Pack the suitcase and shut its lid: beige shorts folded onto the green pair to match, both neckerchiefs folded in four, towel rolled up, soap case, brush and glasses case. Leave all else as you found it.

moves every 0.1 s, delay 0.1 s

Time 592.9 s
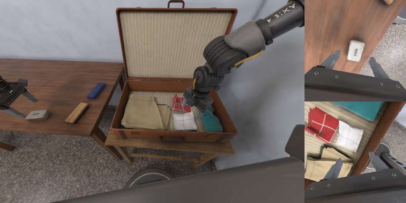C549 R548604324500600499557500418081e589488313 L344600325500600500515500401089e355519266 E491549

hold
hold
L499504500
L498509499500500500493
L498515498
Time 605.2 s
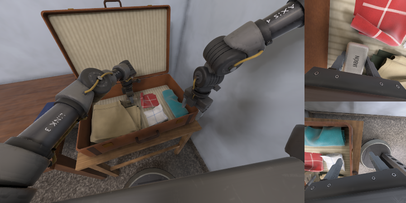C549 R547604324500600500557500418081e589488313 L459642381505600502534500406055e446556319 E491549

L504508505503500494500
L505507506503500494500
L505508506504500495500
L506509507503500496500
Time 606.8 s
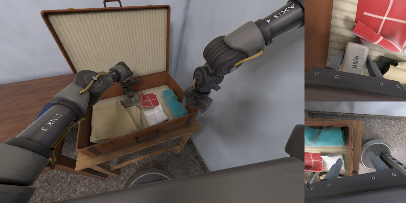C549 R547604324500600499557500418081e589488313 L462645384515599506534500406069e442559318 E491549

hold
L499498500
L498490499
L496478499
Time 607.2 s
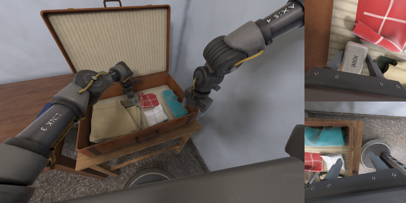C549 R547604324500600499557500418081e589488313 L462645384515599506534500406070e442558318 E491549

L495468497501500500503
L494465495500501501500
L493466494499503502500
L492468492499505504500
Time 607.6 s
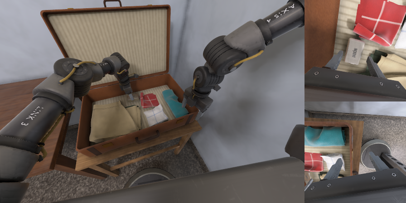C549 R547604324500600499557500418081e589488313 L460633383514599507533502406073e434548319 E491549

L490467491498507505500
L490467489498507505500
L490468488498507505500
L488469486498507505503
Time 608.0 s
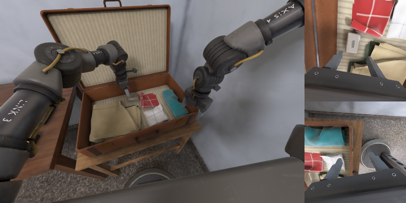C549 R547604324500600499557500418081e589488313 L456619379508600504524502403073e431537318 E491549

L488469486498507505500
L490475487499506505500e495473494
L492482490499505504500
L495490494
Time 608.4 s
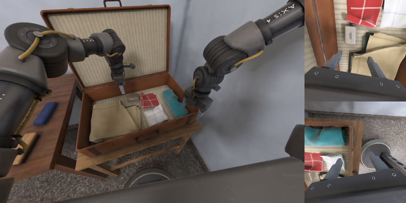C549 R547604324500600499557500418081e589488313 L452608374501600502515501401076e428526316 E491549

L498496498
hold
hold
hold
B500500504
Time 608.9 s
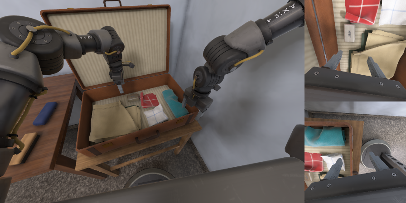C549 R547604324500600499557500418081e589488313 L451606373501600501514501401076e427523315 E491549

B500500518
L499500499 B500500536
L497500499 B500500551
B500500554
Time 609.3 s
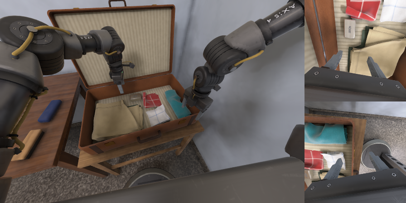C549 R547604324500600499557500418081e588488313 L450606372500600501514501401076e426523315 E491549

R498500500 B500500545
B500500528
R502500500 L503500500
R503500499 L503500500
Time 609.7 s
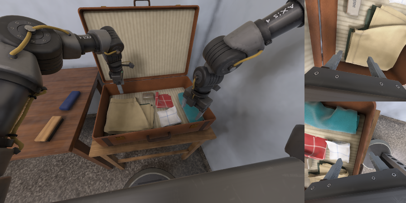C549 R547604324500600499557499418081e589488313 L451606372501600501514501401076e427523315 E491549

hold
hold
hold
L494498495500504500500
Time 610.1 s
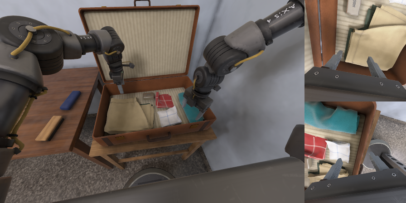C549 R547604324500600499557500418081e589488313 L451606372501600501514501401076e427523315 E491549

L489496490500508500500
L480493483500512500500
L474492478500516500500
L471492476500518500500
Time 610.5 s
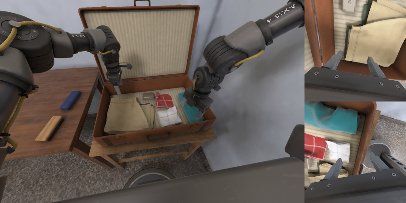C549 R547604324500600499557500418081e589488313 L446605369501600501504501400076e420520313 E491549

L471492476500519500500
L472493476499518500500
L471493476499518500500
L471494475499518501500
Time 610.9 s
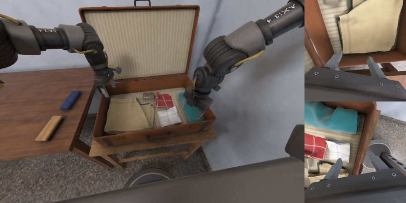C549 R548604324500600499557500418081e589488313 L435602359501600501478501402076e404514307 E491549

L470494475500518501500e471486480
L471495475500518500500e473486479
L471496476499519500500e473489479
L472497476499518500500e472496480
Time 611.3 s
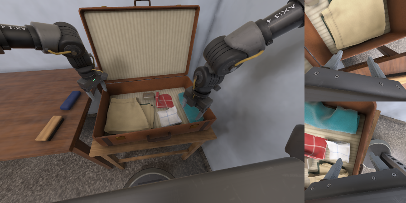C549 R548604324500600499557500418081e589488313 L423600349500600501454501411076e392509298 E491549

L471498476499518500500e469503480
L471499475500518500500e469504478
L470499476500518500500
L470499475500518500500
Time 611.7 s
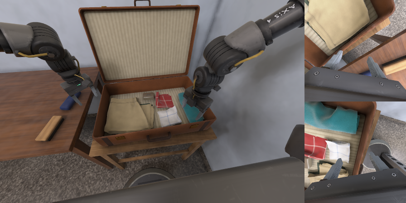C549 R548604324500600499557500418081e589488313 L412599339500600500433500426076e380509290 E491549

L471500476500518501500
L471500476500518501500
L471500476499518500503
L470500476499518500500
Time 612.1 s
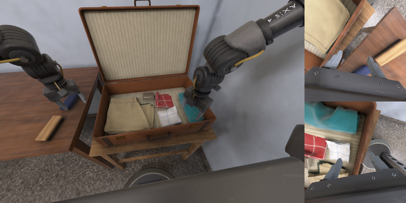C549 R548604324500600499557500418081e589488313 L400599329500600500416500446076e369508279 E491549

L470501475500518500500
L471501476500518500500e480501471
L470501475500518500500
L470501476500518500500
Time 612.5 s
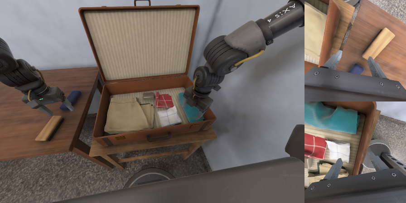C549 R548604324500600499557500418081e589488313 L388599319500600500405500469079e360510267 E491549

L471502476500518500500
L476502480500515501500
L482502485499511501500
L491500493
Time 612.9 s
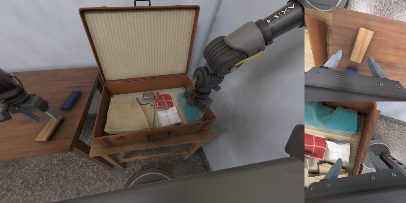C549 R548604324500600499557500418081e589488313 L376600309500600501400500493079e353513255 E491549

L497500498500502500500
hold
L500500500500500500500
hold
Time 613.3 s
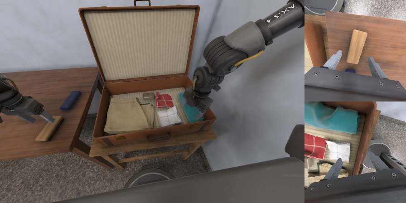C549 R548604324500600499557500418081e589488313 L374600308500600500400500498079e352514253 E491549

L500502500
L500507499
L499513498500501500492
L498518498500502500500e495514501
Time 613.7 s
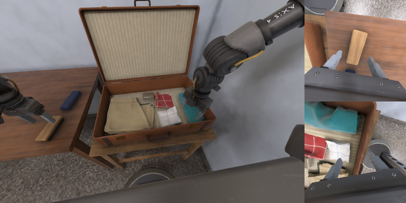C549 R548604324500600499557500418081e589488313 L374602307500600500400500498079e352514254 E491549

L498522498500502500488e494517502
L499523499
L500520500
L500516500
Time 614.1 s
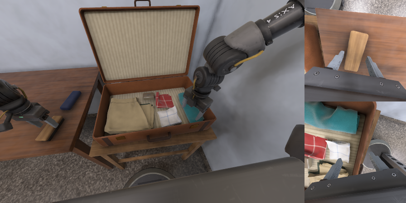C549 R548604324500600499557500418081e589488313 L373611307500600500400500500067e350520255 E491549

L500510500e498510502
hold
hold
hold
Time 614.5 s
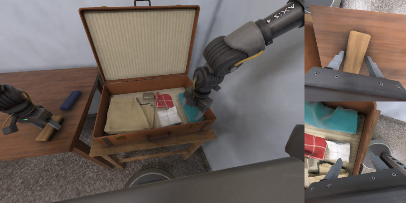C549 R548604324500600499557500418081e589488313 L373614307500600500400500500067e349523256 E491549

L500500500500500500469
L500500500
hold
hold
hold
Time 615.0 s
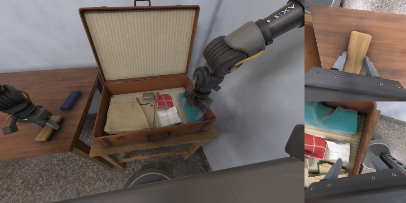C549 R548604324500600499557500418081e589488313 L373614307500600500400500500049e349523256 E491549

hold
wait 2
L501489501
L503478503
L510471506
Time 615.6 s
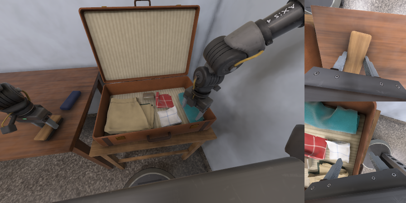C549 R548604324500600499557499418081e589488313 L374612307500600500400500500049e349523255 E491549

L517472509
L529478515
L539485519
L546491521500499500500e525483534
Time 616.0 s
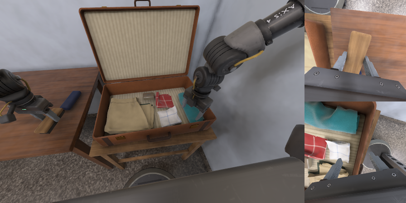C549 R548604324500600499557500418081e589488313 L382602312500600500400500500049e353517259 E491549

L547495520500498500500e527484534
L546498518500497499500
L544499517500496499500
L543500517500495499500
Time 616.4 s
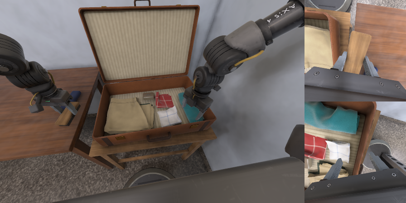C549 R547604324500600499557500418081e589488313 L400600320500600500400500497049e363511273 E491549

L544500518500494500500
L544500517500494500500
L544499517501494500500e532495527
L543499516501495500500e534496526
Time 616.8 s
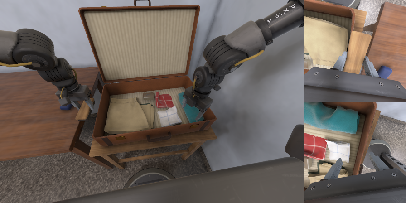C549 R548604324500600499557500418081e589488313 L418600327500600499401500489049e375509286 E491549

L543499516500495500500e535498525
L544500516500495499500e536500524
L545500516500495499500
L545500516501494500500
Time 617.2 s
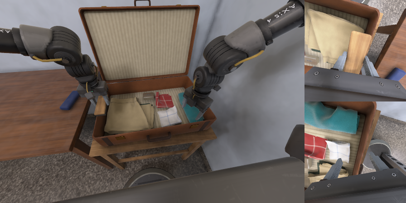C549 R548604324500600499557500418081e589488313 L436600334500600500402500481049e389508296 E491549

L544500514500495500500
L536499511500496500500
L527499508500497500500
L514500505
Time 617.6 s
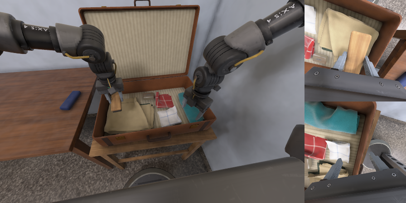C549 R547604324500600499557500418081e589488313 L452600339500600499403500475049e404509304 E491549

hold
hold
hold
hold
